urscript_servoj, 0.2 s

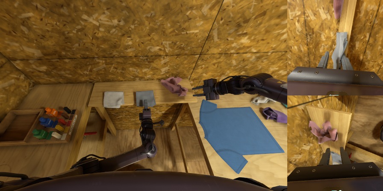R joints 97 73 -119 94 -29 19 -167, 570 -314 1112, 44 51 -74, -83 -9 -56, 30. L joints 15 0 -73 62 71 -7 -63, 549 -16 1020, 100 5 0, 0 1 -100, 36. Torso joints 931. Base. Head 0 52. Camera 131 -3 1635, 62 0 -79, 0 -100 0
servoj([1.6898, 1.2731, -2.0722, 1.6378, -0.5014, 0.3377, -2.9216]) # right
rq_move(187) # right
servoj([0.2689, 0.0082, -1.2798, 1.0811, 1.2305, -0.1248, -1.1003]) # left
rq_move(171) # left
set_torso([0.931])
set_base([0.000, 0.000, 0.0000])
set_head([0.0002, 0.9002])

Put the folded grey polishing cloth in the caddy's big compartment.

servoj([0.2721, 0.0056, -1.2770, 1.0748, 1.2271, -0.1233, -1.0966]) # left
set_base([0.000, 0.000, -0.0002])
set_head([-0.0011, 0.9000])
